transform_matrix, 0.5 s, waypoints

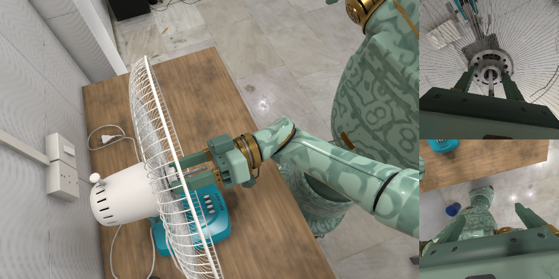R 284 -201 505, 0 0 -100, 0 -100 0, 110. L 651 26 362, 100 -1 0, 0 81 59, 60. Camera 615 191 782, -9 -45 -89, -94 33 -7
right matrix: 1.000 0.000 -0.002 0.284 0.000 -1.000 0.001 -0.201 -0.002 -0.001 -1.000 0.505; gripper: 0.110
left matrix: 0.006 0.003 1.000 0.651 0.590 0.807 -0.006 0.026 -0.807 0.590 0.003 0.362; gripper: 0.060

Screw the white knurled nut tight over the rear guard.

right matrix: 1.000 0.000 -0.001 0.284 0.000 -1.000 0.001 -0.202 -0.001 -0.001 -1.000 0.505
left matrix: -0.005 0.012 1.000 0.649 -0.195 0.981 -0.013 0.027 -0.981 -0.195 -0.003 0.363
